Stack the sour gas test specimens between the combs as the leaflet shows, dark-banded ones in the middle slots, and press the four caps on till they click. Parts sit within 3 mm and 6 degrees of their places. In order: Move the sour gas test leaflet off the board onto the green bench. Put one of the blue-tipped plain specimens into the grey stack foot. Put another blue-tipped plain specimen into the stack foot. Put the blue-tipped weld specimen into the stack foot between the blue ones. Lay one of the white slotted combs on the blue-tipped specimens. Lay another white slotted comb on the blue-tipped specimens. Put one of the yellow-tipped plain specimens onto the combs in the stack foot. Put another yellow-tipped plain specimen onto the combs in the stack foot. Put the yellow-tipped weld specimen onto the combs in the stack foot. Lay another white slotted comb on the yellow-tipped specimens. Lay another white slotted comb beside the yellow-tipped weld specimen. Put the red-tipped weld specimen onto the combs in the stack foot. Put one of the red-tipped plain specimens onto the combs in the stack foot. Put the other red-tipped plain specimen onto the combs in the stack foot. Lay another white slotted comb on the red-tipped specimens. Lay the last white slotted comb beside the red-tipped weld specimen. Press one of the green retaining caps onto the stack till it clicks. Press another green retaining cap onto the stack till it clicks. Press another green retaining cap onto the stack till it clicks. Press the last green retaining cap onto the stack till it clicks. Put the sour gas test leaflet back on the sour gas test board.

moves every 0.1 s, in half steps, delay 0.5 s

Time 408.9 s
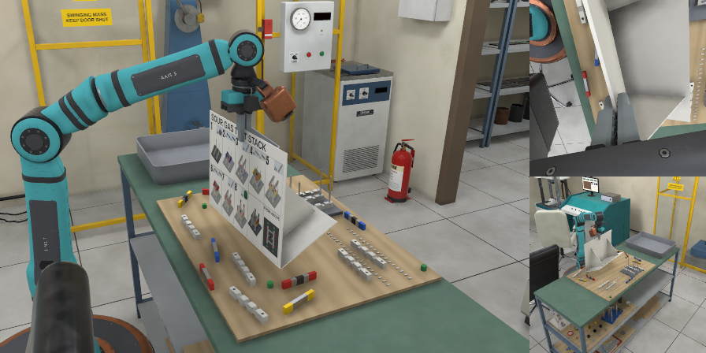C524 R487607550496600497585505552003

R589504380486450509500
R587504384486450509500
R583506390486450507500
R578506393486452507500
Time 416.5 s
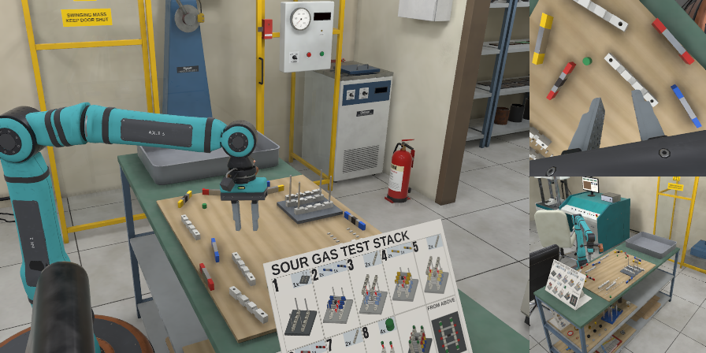C524 R487658525507599486401509514034

R466548536506484504500
R483536519
hold
hold
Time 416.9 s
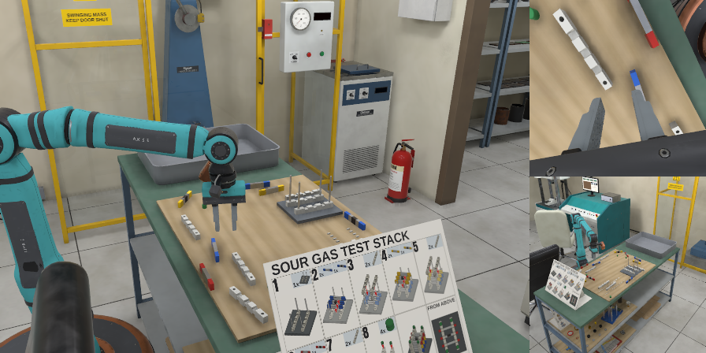C524 R472667540502600495401502490034

hold
hold
R497514499502500499500
R497530499
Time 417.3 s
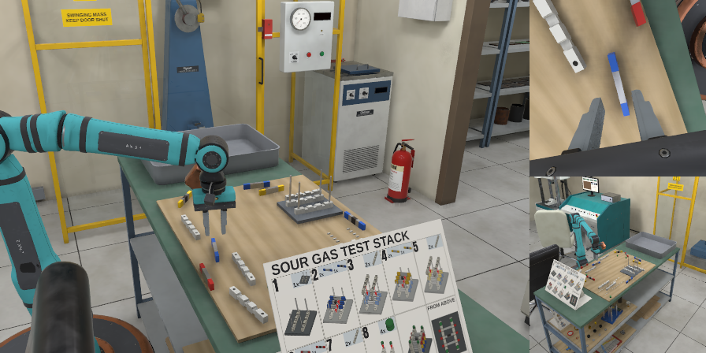C524 R465675547500600499402500479034

R497546499
R498554501
R498550501
R498542501
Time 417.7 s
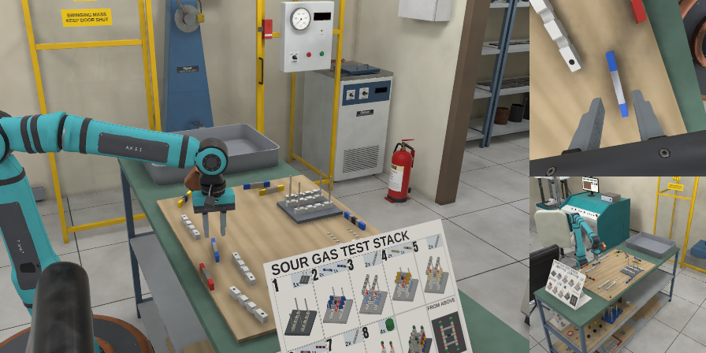C524 R465676548500600500402500478034

R497526499
hold
hold
hold
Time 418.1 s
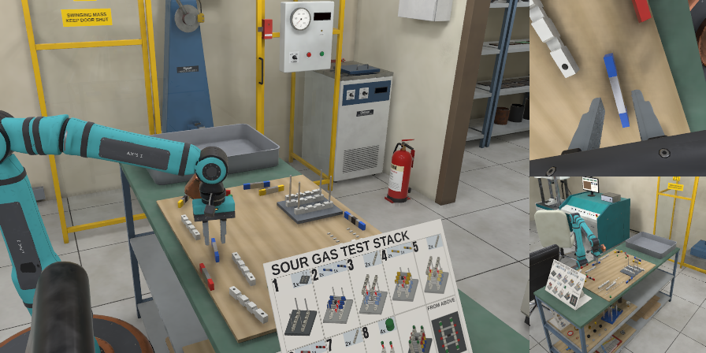C524 R465683548500600500402500478034

R498498501500500500466
hold
hold
hold
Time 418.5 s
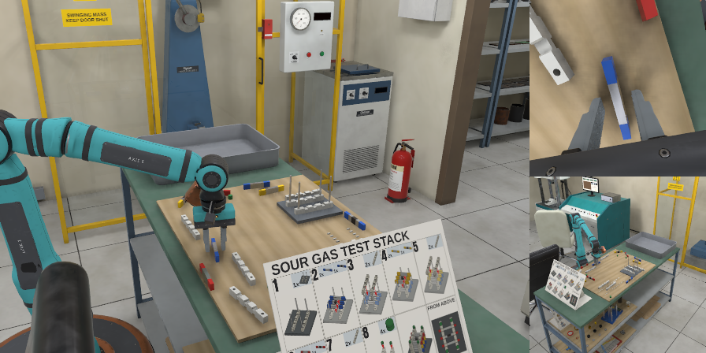C524 R465688548500600500402500478034

R498494501
R498476501
R499454503
R510432511500498500500
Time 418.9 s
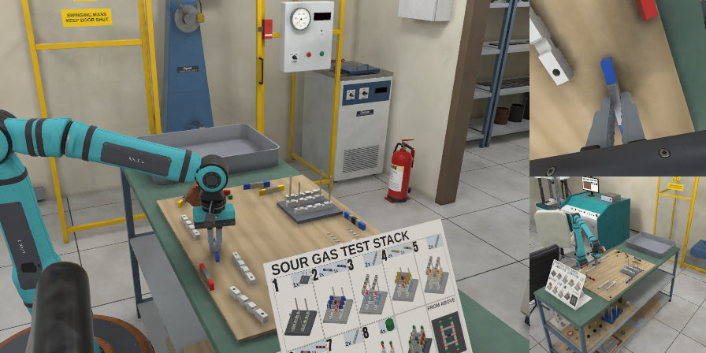C524 R465688548500600500402500478010

R523420525
R546424547500496500500
R567434566500494500500
R582444581500492500500
R592452591500490500500
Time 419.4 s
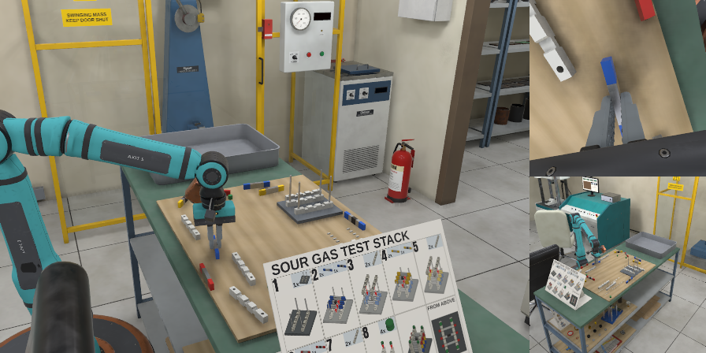C524 R465684548500600500402500478010

R596452596500490500500
R597454598502490499500
R598452600502490499500
R600452599502490499500
